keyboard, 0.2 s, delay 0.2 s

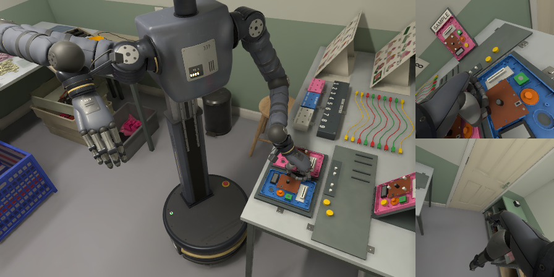R -267 475 504, 0 100 0, 51 0 -86, 96, tips 15 -12 123, 21 106 124, 4 106 125, -13 107 122, -28 104 102. L 288 919 720, -1 100 0, -89 0 46, 0, tips 17 -35 106, 19 -55 108, 7 -45 62, -10 -42 56, -22 -41 51. Base. Camera 1740, -5 68 73, 100 7 0

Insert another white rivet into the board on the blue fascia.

L> x1 thumb 1 1 1
